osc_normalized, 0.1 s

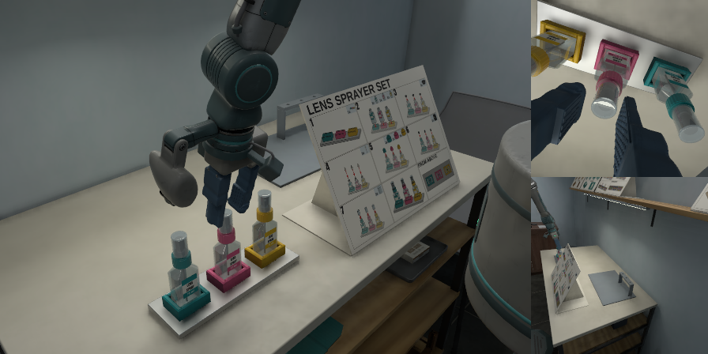R 460 354 151, 25 0 -97, 0 100 0, 34. Base. Camera 2 714 532, 61 -63 -48, -72 -70 -1

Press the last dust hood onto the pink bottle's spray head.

[0.001, -0.003, 0.121, 0.000, 0.000, 0.000, 0.26, 0.000, 0.000, 0.000]
